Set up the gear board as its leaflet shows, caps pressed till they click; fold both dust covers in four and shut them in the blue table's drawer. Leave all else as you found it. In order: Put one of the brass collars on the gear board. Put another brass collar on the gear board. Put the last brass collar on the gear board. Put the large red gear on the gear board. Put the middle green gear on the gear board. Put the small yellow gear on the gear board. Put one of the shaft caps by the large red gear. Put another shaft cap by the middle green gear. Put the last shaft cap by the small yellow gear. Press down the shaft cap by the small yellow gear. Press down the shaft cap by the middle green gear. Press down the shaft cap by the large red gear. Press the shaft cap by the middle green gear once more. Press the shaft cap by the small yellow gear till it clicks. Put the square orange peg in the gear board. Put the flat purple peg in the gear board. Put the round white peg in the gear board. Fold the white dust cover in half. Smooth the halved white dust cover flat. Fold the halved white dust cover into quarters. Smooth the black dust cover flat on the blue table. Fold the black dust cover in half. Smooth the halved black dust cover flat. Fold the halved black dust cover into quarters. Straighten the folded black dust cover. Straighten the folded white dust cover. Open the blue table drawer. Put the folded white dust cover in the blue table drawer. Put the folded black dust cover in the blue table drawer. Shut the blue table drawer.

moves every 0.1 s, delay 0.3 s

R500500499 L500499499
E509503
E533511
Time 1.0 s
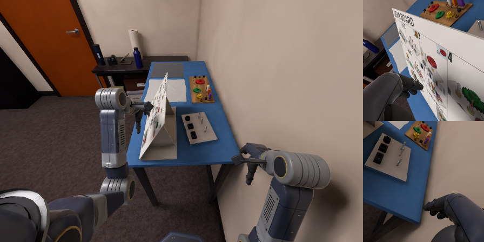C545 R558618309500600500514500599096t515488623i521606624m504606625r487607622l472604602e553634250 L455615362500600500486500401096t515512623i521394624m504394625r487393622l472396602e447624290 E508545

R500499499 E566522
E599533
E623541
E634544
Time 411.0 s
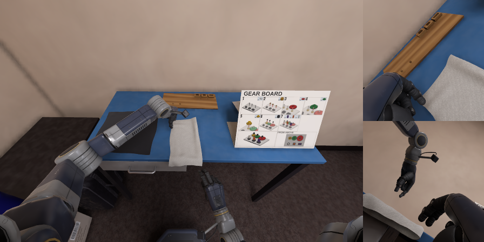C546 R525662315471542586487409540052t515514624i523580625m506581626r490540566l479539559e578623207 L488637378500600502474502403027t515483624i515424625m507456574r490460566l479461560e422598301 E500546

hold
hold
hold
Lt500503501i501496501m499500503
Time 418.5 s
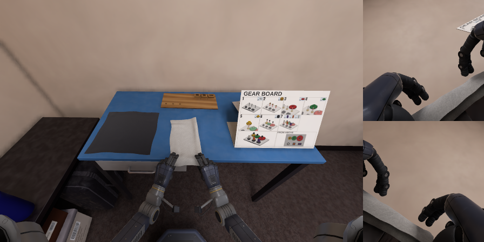C546 R521661334470541586486409539052t515514624i523580625m506581626r490540566l479539559e572630219 L491661334533541585486591462053t515487625i524419626m506419625r490460566l478461560e434633222 E500546

Lt500495500i500505500m500505500
hold
L500499499t500495500i500505500m500505500
Lt500496500i500506500m500505500
Lt500496500i500506500m500505500
Lt500496500i500506500m500505500
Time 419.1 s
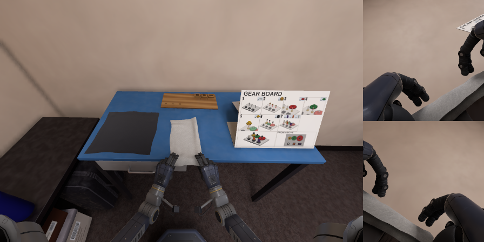C546 R521661334470541586487409539052t515514624i523580625m506581626r490540566l479539559e572630219 L491661334533541585486591462045t515483625i524423626m506423625r490460566l478461560e434633222 E500546

Lt500495500i500506500m500505500
Lt500495500i500506500m500505500
Lt500495500i500506500m500505500
Lt500495499i500507499m500505500
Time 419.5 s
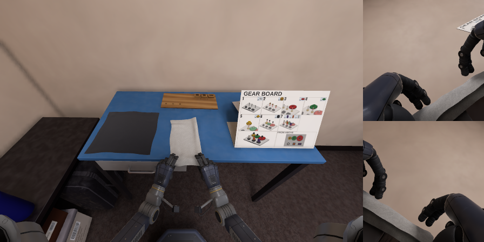C546 R521661334470541586487409539052t515514624i523580625m506581626r490540566l479539559e572630219 L491661334533541585486591462034t515479625i524431626m506429625r490460566l478461560e434633221 E500546

Lt500495500i500508499m500505500
Lt500495500i500508499m500505500
Li499502499m500506499
Lt499494500m500506499
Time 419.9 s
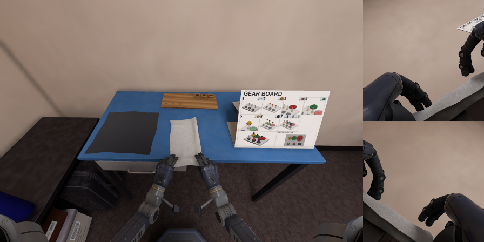C546 R521661334470541586487409539052t515514624i523580625m506581626r490540566l479539559e572630219 L491661334533540585486592462022t516472624i524436626m506435626r490460566l478461560e434633222 E500546

Lt499494500m500507499
Lt499493500m500502499
Lt499492499i500501500
R500500500
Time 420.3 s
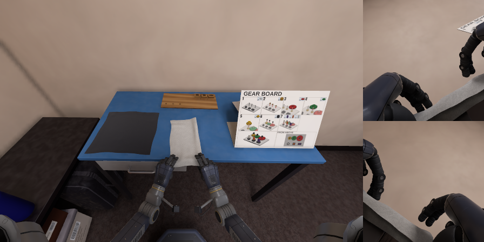C546 R521661334470541586487409539052t515514624i523580625m506581626r490540566l479539559e572630220 L491661334533540585486592462017t516469625i524437626m506436626r490460566l478461560e434632222 E500546

Lt500491497i500504499m500507498r500500499l500500499
Lt500487496i499507498m499510497r500500497l501500497
Lt500484494i499509497m499512496
Lt500486495r500500497l501499497
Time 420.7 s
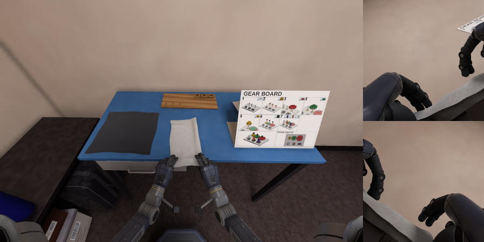C546 R521661334470541586487409539052t515514624i523580625m506581626r490540566l479539559e572630220 L491661334533540585486592462014t516464625i524436626m507435626r490460566l478461559e434632222 E500546

Lr500500497
L500502501r500500497l500500498
Lr500500497l500500498
L500502500r500500497l500500498
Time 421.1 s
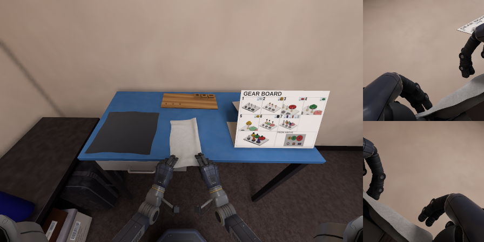C546 R521661334470541586487409539052t515514624i523580625m506581626r490540566l479539559e572630220 L491660334533540585486592462004t517458623i524439625m506438626r490460561l479460555e434632222 E500546

L500501499l500499498
L499500498500500501500r500499498l500499498
L499499497
L500499497r499499499l500499499
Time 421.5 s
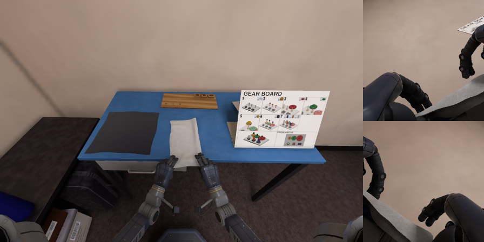C546 R521661334470541586487409539052t515514624i523580625m506581626r490540566l479539559e572630220 L491660333533540585486592462003t517457623i524439625m506439626r490460559l479460553e434632221 E500546

L500499496r499499499l500499499
L500498496
L500498497m500507497r500499499
L500498497500499500500t499496498i499503499m500505498r500499499
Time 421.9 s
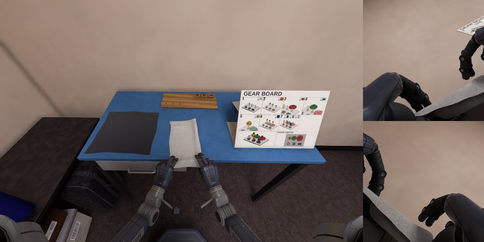C546 R521661334470541586487409539052t515514624i523580625m506581626r490540566l479539559e572630219 L491660332533540585486592463001t517457623i524440625m506441625r490459557l478458551e433632220 E500546

Lt499500500i500501500m500503499
L500498498r500499501l500501501
Li500502500r500500501
Lr500500501
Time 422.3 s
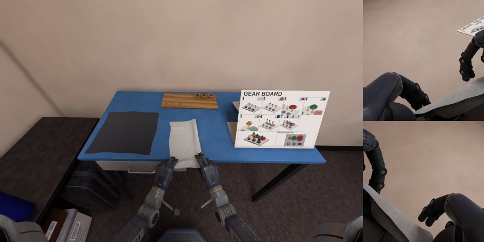C546 R521661334470541586487409539052t515514624i523580625m506581626r490540566l479539559e572630219 L491659331532540586486591462002t516458623i523440625m506441625r490458556l478458551e433631219 E500546

L500499499t500497499l501500501
Lr500500501
hold
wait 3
Rt500505501i500495500m500494500
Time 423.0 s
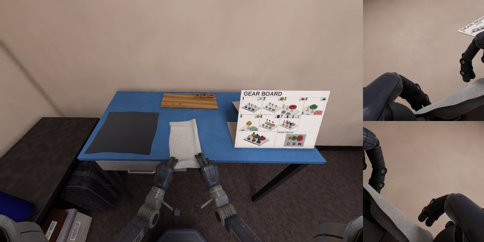C546 R521661334470541586487409539052t515514624i523580625m506581626r490540566l479539559e572630219 L491659331532540586486591462002t516458623i524441625m506442625r490458558l479459553e433631219 E500546

hold
R500499499501500500500t500505500i500495500m500494500
Rt500505500i500495500m500494500
Rt499505500i500495500m500494500
Ri500495500m500494500
Rt500505500i500495500m500494500
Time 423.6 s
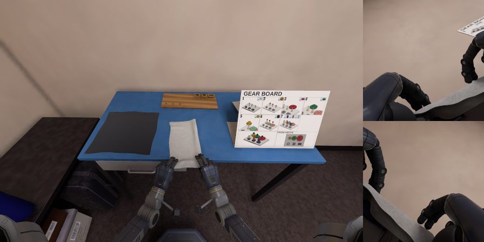C546 R521661334470540586487408538036t515520625i523572625m506572626r490540566l479539559e572630219 L491659331532540586486591462002t516458623i524441625m506442625r490458558l479459553e433631219 E500546

Rt500505500i500495500m500494500
Rt500506500i500495500m500494500
Rt500506500i500495500m500494500
Rt500506500i500494500m500493499
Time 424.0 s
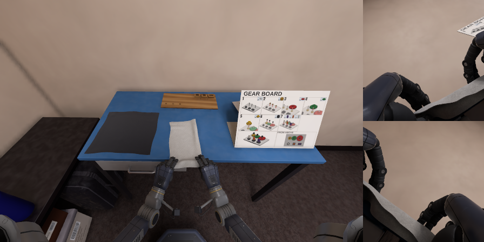C546 R521661334470540586487408538026t515525625i523567626m506566626r490540566l479539559e572630219 L491659331532540586486591462002t516458623i524441625m506442625r490458558l479459553e433631219 E500546

Rt500506500i500494500m500492499
Ri500493499m500497498
Rt500501499i500492499
Rt500508498i499494499m500494498
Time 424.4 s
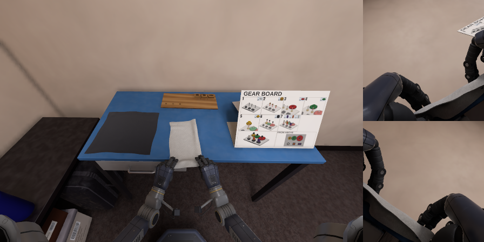C546 R521661334470540587487408537017t515531625i524563626m506563627r490540566l479539559e572630220 L491659331532540586486592462002t516458623i524441625m506442625r490458558l479459553e433631219 E500546

Rt501514496i498492497m500491497r500500498l500500498
Rt501519494i498489496m500489496r500500497l501500497
Rm499489496r500500497
Rt501519494r500500497l501501497
R500502499r500500497
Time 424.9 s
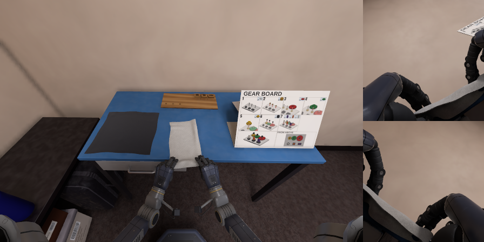C546 R521661334470539587487408537016t515530625i524562626m507562626r490540565l478539558e572630220 L491659331532540586486592462002t516458623i524441625m506442625r490458558l479459553e433631219 E500546

R500501499r500500497l500501498
R500500498r500500497l500500498
R500499498l500500498
R500498497r500501497l500501498
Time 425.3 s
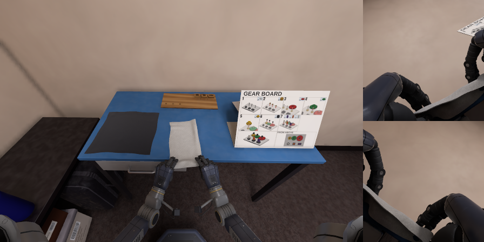C546 R521660334470540587487408537016t515530625i525562626m506561626r490540561l479540555e572630219 L491659331532540586486592462002t516458623i524441625m506442625r490458558l479459553e433631219 E500546

R500497495
R500497494l500501499
R501498494500500500500r499501499l500501499
R501499496
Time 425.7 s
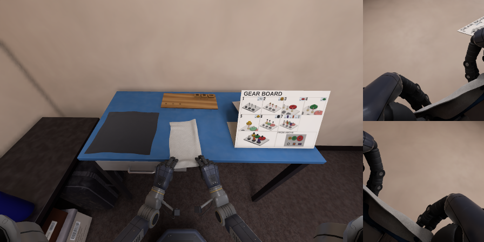C546 R521660333470540587487408538016t515529626i525560626m506560626r490541558l479541552e572630218 L491659331532540586486591462002t516458623i524441625m506442625r490458558l479459553e433631218 E500546

R500499496r500501499
R500499496r500502499
hold
R500500497
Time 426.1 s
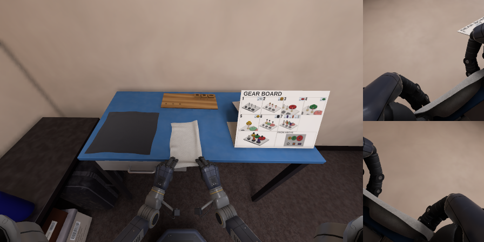C546 R521659332470540587487408537001t515540623i524556625m506556625r490542556l478542551e573629218 L491659331532540586486591462002t516458623i524441625m506442625r490458558l479459553e433631219 E500546

hold
hold
hold
hold
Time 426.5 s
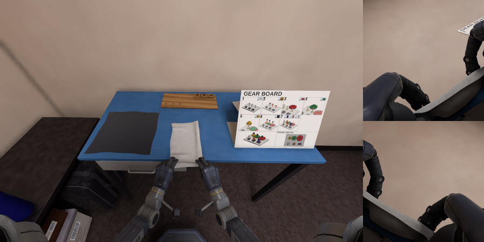C546 R521659331470540587487408538001t516540623i524556625m506556625r490543556l478542551e573629217 L491659331532540586486591462002t516458623i524441625m506442625r490458558l479459553e433631219 E500546

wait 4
R500496500498500500500 L499496500498500501500
R500491501496500500500 L499491502496500501500
R500483503493500500500 L499484504493500500500
R500477506490500500500 L499478506490500500500
R500475508488500500500 L499476508488500500500m500503499
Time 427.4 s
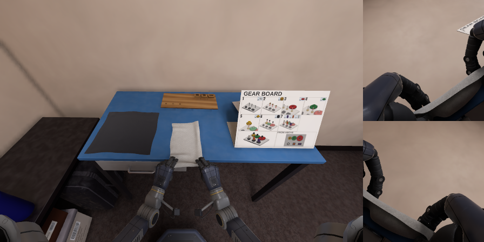C546 R521657331470543585487410540001t516540623i524556625m506556624r490543556l478542551e574628216 L491657332532543584485590459002t516458623i524441625m506442625r490458558l479459553e432631218 E500546

R500476510487500500500 L500477509488500500500
R501478511488500500500 L500479510488500500500i499502499
R501480512488500500500 L500480511488500500500m500502499
R500483512488500500500 L501482511489501500500t499496499
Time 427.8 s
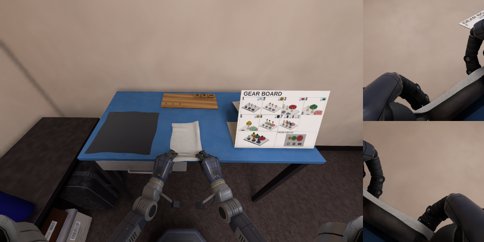C546 R521648335470557576487418556001t516540623i524556625m506555624r490543556l478542551e573627213 L491648335532557576485582445002t516458623i524441625m506443625r490458558l479459553e434630215 E500546

R499484511489500500500 L501484511490501500500t500495498i500503499m500503498r500500499l500500499
R499486512490500500500 L501486512489500500500t499497499i500501500m500502499
R500486514489500500500 L499486514488500500500
R500487515487500501500 L498486516488500501500l500500501
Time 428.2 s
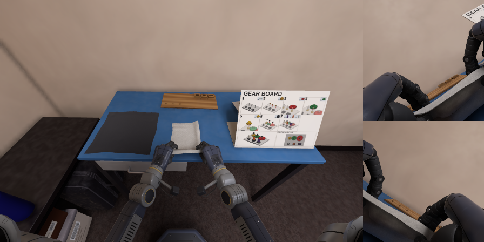C546 R521641340470570565487429569001t515540623i524556625m506555624r490543556l478542551e565630215 L491641340533569565484571432001t516458623i523441625m507442625r490458558l478459552e445632216 E500546

R500487516487500500500 L499487516487500501500r500500501
R500488516487500500500 L499488516487499500500
R500488516487500500500 L499489516487499500500
R501488517487500500500 L500489516487500500500
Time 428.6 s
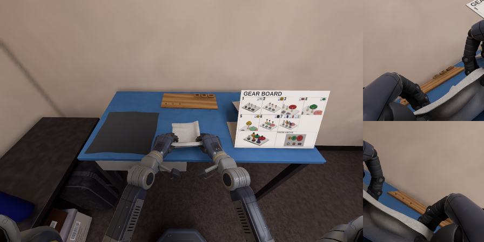C546 R521636346470580552487443581001t515540623i524556625m506555624r490543556l478542551e557635227 L491635346532580551484557420002t516458623i523441625m507442625r490458558l478459553e448635229 E500546

R500489518487500500500 L501489516487500500500
R500491519487500500500 L500491517487500501500i500502499
R501493519487500500500 L500493519487500501500
R500495520487500500500 L500494520488500500500
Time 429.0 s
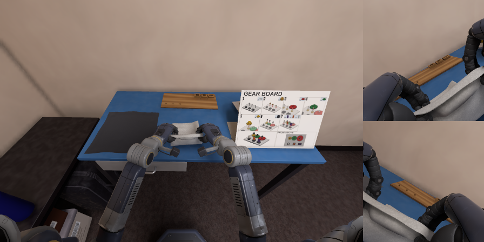C546 R521631353469589535487460591001t515540623i524556625m506555624r490543556l478542551e549636246 L491631353532589534485540410002t516458623i523441625m507443625r490458558l478459553e442635250 E500546

R500497521487500500500 L500496520488500500500i500501500
R501499522487500500500 L500499521487500500500
R501502523488500500500 L500502522487500500500
R500505524488500500500 L501505523488500500500t500496499
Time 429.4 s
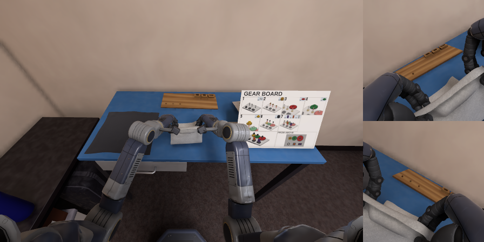C546 R521629362469594516487479597001t515540623i524556625m506555624r490543556l478542551e544632265 L491629361531594516485522404002t516459623i523441625m507443625r490458558l478459553e439630270 E500546

R500507525488500500500 L501507525488500501500
R501508526489500500500 L500509525489500501500
R500510525490500500500 L500510524490500500500t500495498i500503499m499503499r500500499l501500499
R500512523491501500500 L500512523491500500500t500493497m499504498r500499498
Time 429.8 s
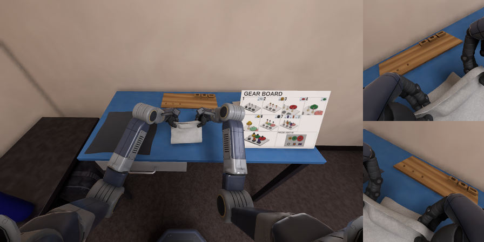C546 R521632373469595495487500599001t515540623i524556625m506555624r490543556l478542551e541623281 L491632372530595495484500401002t516458623i523441625m507442625r490458558l478459553e439621285 E500546

R501514522493501500500 L500513522493500500500t500492497i499504499
R501515520494500500500 L500515519494499500500t500491497i499504499m500505498l500499499
R500516517495500500500 L500517516495500500500t501489496i499505499m500506498
R500515513497500500500 L499515513497500500500
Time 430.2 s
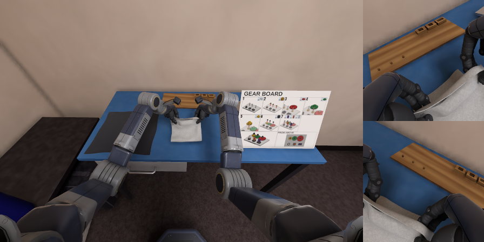C546 R521638382469594484487513598001t515540623i524556625m506555624r490543556l478542551e541614292 L491637381531594483484488402001t516458623i524442625m506443625r490457557l479459552e442611295 E500546

R501511508 L500511508i499505498
R500505503500501500500 L500506504500499501500t500491497i499504499m500505498
R500501500 Lt500495499i500502500m500503499
L500499499500500500500t500496499i500501500m500502499
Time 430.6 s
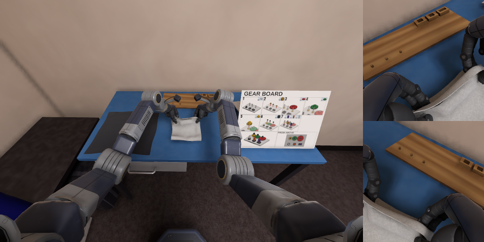C546 R521644388469592478487519597001t515540623i524556625m506555624r490543556l478542551e542608298 L491644387531592478484482403001t516458623i523442625m506443625r490457556l478458551e445606300 E500546

Li500502499m500503499r500501501l500501501
hold
hold
R500499499
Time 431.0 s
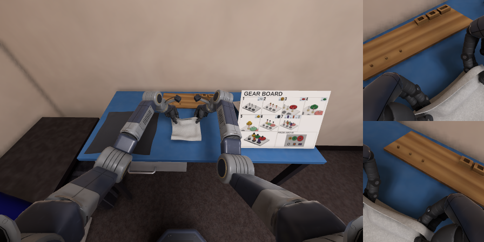C546 R521645389468592478488519597001t515540623i524556625m506555624r490543556l478542551e542608298 L491645388530593477485481403001t516459624i523442625m507443625r490458557l478459552e445605301 E500546

R500498499
hold
hold
hold
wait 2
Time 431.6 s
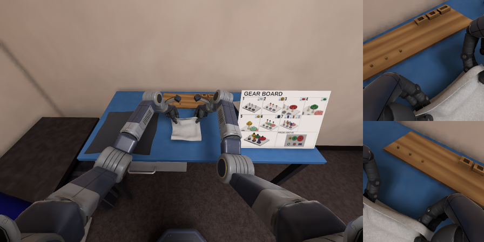C546 R521645389469592478488519597001t515540623i524556625m506555624r490543556l478542551e542607298 L491645388530593477485481403001t516459624i523442625m507443625r490458557l478459552e445605301 E500546

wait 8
R500500499 L499501499
R500502500 L499502500
R500504501 L500504501
R500506502 L500506502
R500507503 L500509502
R501508504 L500509503
R501507504 L499508503
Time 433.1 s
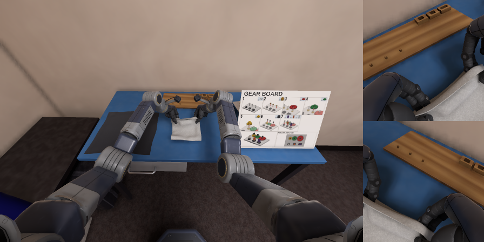C546 R521646390469592478487519597001t515540623i524556625m506555624r490543556l478542551e542607299 L491646388530593477485481403001t516459624i523442625m507443625r490458557l478459552e446605301 E500546

R500506503 L499507502
R500504501 L500505501
R501502500 L500502500
hold
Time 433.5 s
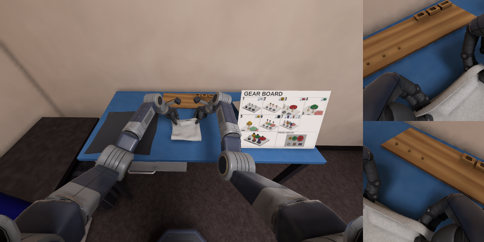C546 R521650392468592478487519597001t515540623i524556625m506555624r490543556l478542551e543605300 L491651390531592477485481403001t516459624i524442625m507443625r490458557l478459552e447604302 E500546

R500499499
hold
L499500498
hold
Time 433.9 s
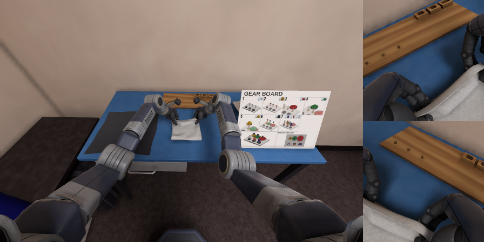C546 R521651392469592478488519597001t515540623i524556625m506555624r490543556l478542551e543605300 L491652391531593477485481403001t516459624i524442625m507443625r490458557l478459552e447603302 E500546

hold
hold
L499499498
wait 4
Rt501508498i499497499m500497499r500500501 Lt499497499i500501500m499502499r500500501l501500501
Rt500498500i500504500m500505500r500498503l500499501 Lt499506500i500495500m499495500r500502503
R500499499t500486501i500512500m501513501r500497508l500499504 Lt499516501i500489500m500488500r500502507l501502505
Rt499482501i500514500m500515501r500498505l501498505 L500499499t499518500i500488500m500487500r500500505l500501504
R500499499m500511501 Lt500513500m500491500r500500504
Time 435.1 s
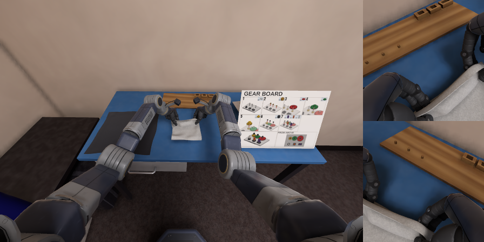C546 R521651392469592478488519597002t516540623i524557625m506556624r490543557l478542551e543605300 L491652390530593477485481403003t516460624i524440625m506442625r490459559l479459553e447604302 E500546

Rr500500502l500500502 Ll500500502
Rl500500502 Lr500500502
Rr500500502 Ll500500502
Rr500500502l500500502 Ll500500501
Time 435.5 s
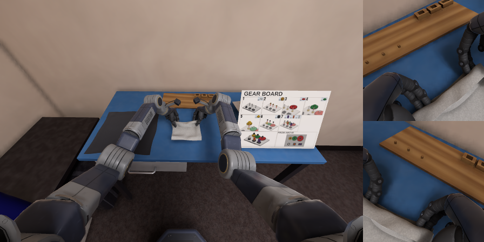C546 R521651393469592478488519597032t515523624i524571625m506571625r490540562l479540556e543605300 L491652391530593477485481403033t515477624i524429625m506429625r490460564l478460557e447603302 E500546

R500499499r500500502 L500499500
R500499501 L500499501
R500499502l501499501 L500498501
R500499502 L500498501
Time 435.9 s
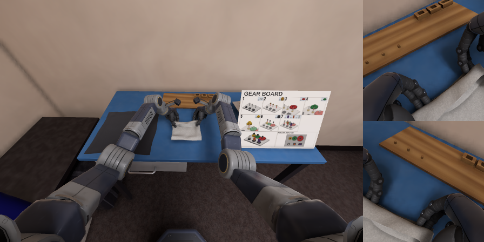C546 R521651393468592478488519597034t515522624i524571625m506572625r490540566l478540559e543604301 L491652391530593477485481403034t515478624i524428625m506429625r490459566l478460559e447603302 E500546

R500499502 L501498502
R500498502501499500500 L501499503
R500499502 L501499502500499499500
R500499502 L500499501
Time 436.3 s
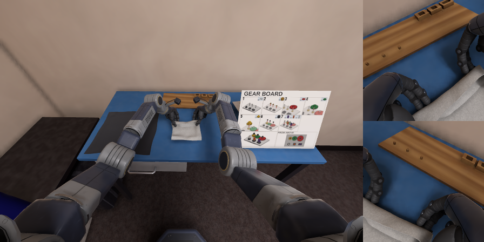C546 R521651394468592478488519597035t515522624i524571625m506572625r490540566l479539560e544602302 L491651392530593477485481403034t515478624i524428625m506429625r490459566l478460559e448601303 E500546

R500499501 L500498501501500500500
hold
R500499499 L500499499
L500499499
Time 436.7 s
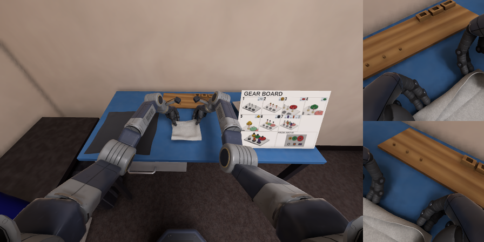C546 R521651396469592478487518597035t515522624i524571625m506572625r490540566l479539560e544600303 L491651394531592478485482403034t515478624i524428625m506429625r490459566l478460559e449600304 E500546

hold
hold
hold
hold
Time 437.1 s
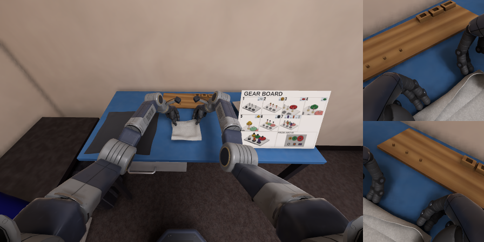C546 R521651396469592479487518597035t515522624i524571625m506572625r490540566l479539560e544600304 L491651394531592478485482403034t515478624i524428625m506429625r490459566l478460559e449599304 E500546

hold
R500499498501500500500 L500499498501500500500
R501499497503500500500 L499499497503500500500
R501500497505500500500 L498500497505500500500
R500500496507501500500 L499500497507500500500
R500500496508501500500 L499500497508500500500
